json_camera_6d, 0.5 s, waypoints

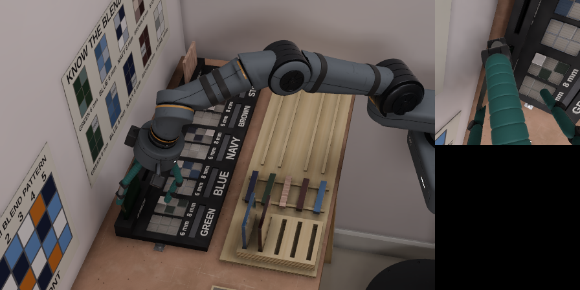R -178 102 1643, -31 60 74, 67 -41 62, 117. Base. Camera 1309, -6 -71 -70
{"arm": {"position": [-0.178, 0.102, 1.643], "rotation": [-0.674, -0.686, 0.273, 0.670, -0.411, 0.619], "gripper": 0.117}, "base": [0.000, 0.000, 0.000]}

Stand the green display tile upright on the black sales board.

{"arm": {"position": [-0.176, 0.111, 1.652], "rotation": [-0.681, -0.678, 0.277, 0.665, -0.413, 0.622], "gripper": 0.111}, "base": [0.000, 0.000, 0.000]}
